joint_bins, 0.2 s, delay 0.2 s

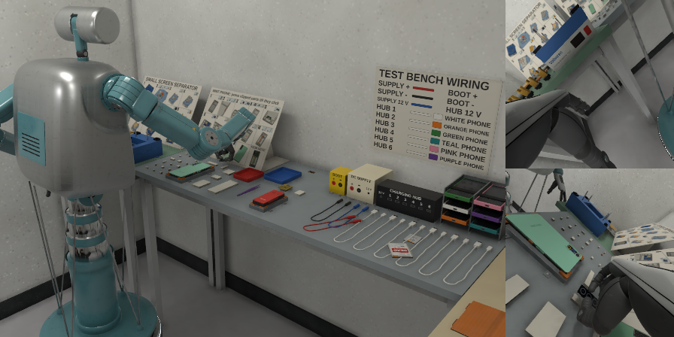R joints 51 24 -30 68 73 -87 -72, 538 -185 830, 0 0 -100, 1 100 0, 5, tips 18 32 106, 18 60 108, 6 45 64. L joints -66 -9 23 129 60 -29 -56, 80 305 720, 0 0 -100, -100 -1 0, 96, tips 15 12 123, 21 -106 124, 4 -106 125. Torso joints 295. Base. Camera -846 -1575 1543, 70 62 -36, 66 -75 -1

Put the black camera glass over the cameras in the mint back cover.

120 129 126 151 126 126 145 2 128 128 128 128 128 128 128 128 128 128 128 128 128 128 128 128 255 128 128 128 128 128 128 128 128 128 128 128 128 128
